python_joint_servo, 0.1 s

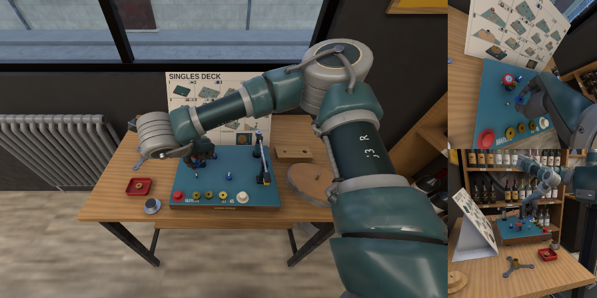R joints 107 22 -108 113 -106 99 -46, 492 -34 927, 0 -1 -100, 70 -71 0, 7, tips 15 32 124, 15 63 126, 7 45 63, -10 42 56, -22 42 51. Torso joints 622. Base. Camera 132 -22 1345, 68 -18 -71, -26 -97 0
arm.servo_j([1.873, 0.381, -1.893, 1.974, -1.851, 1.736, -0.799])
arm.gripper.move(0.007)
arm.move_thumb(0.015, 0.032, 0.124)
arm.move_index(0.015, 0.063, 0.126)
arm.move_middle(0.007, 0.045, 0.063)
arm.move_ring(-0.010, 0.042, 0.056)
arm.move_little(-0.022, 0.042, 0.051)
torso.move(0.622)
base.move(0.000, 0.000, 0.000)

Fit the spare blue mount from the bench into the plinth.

arm.servo_j([1.858, 0.357, -1.886, 1.958, -1.855, 1.743, -0.782])
arm.gripper.move(0.000)
arm.move_thumb(0.016, 0.040, 0.122)
arm.move_index(0.017, 0.054, 0.123)
arm.move_ring(-0.011, 0.042, 0.056)
arm.move_little(-0.021, 0.042, 0.051)
torso.move(0.623)
